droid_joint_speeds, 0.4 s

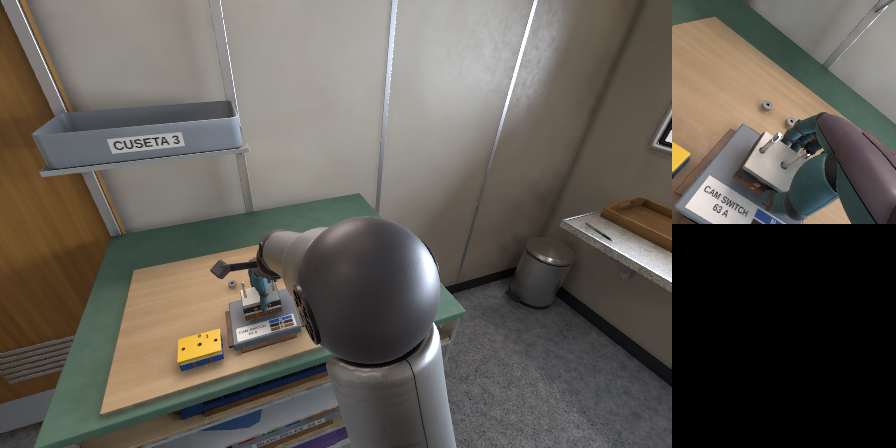R joints -22 20 -17 102 22 21 -13, 586 105 76, 0 10 -100, 100 8 1, 54, tips 16 13 124, 21 82 126, 4 81 125, -12 80 122, -28 78 109. Torso joints 600. Base. Camera 26 124 625, 79 -29 -55, -34 -94 0

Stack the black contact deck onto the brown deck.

[0.00, 0.00, 0.00, 0.00, 0.00, -0.01, 0.00, 0.37, 0.001, -0.045, 0.005, 0.001, 0.033, 0.004, 0.001, 0.017, 0.001, 0.001, 0.017, 0.000, 0.000, 0.013, 0.000, 0.000, 0.000, 0.000, 0.000]
